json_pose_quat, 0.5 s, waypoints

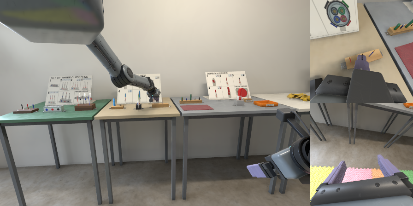R 444 -307 83, 42 64 -65, 91 -29 30, 94. L 614 612 69, 58 45 -68, 61 -79 0, 1. Base. Camera 12 -477 340, 46 86 -24, 88 -47 -2
{"right": {"position": [0.444, -0.307, 0.083], "rotation": [0.121, -0.697, -0.581, -0.403], "gripper": 0.094}, "left": {"position": [0.614, 0.612, 0.069], "rotation": [0.131, -0.866, -0.297, -0.380], "gripper": 0.001}, "base": [0.000, 0.000, 0.000]}

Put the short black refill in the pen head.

{"left": {"position": [0.602, 0.605, 0.119], "gripper": 0.000}}
